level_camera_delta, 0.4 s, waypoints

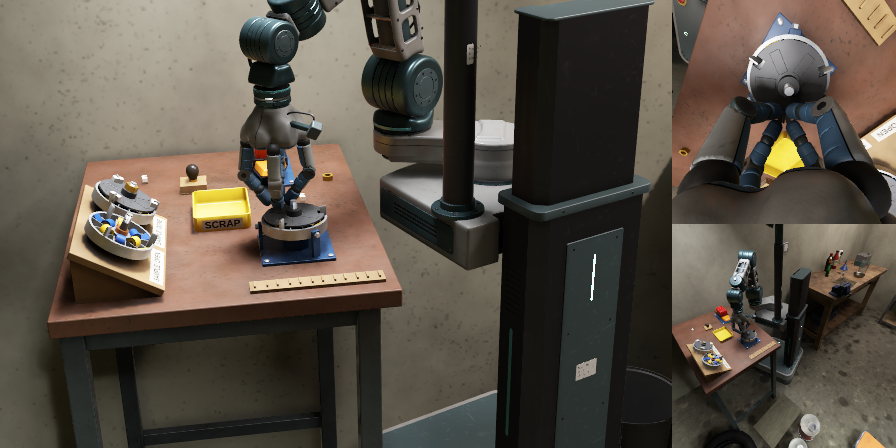R -116 632 1584, 0 100 0, -100 0 0, 15, tips 0 -17 157, 17 0 157, 0 17 157, -17 0 157. Base. Camera 714, -1 40 92, 100 3 0

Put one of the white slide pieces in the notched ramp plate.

R500500500500500500501t500498500i501500500m500501500r498500500 B500500500
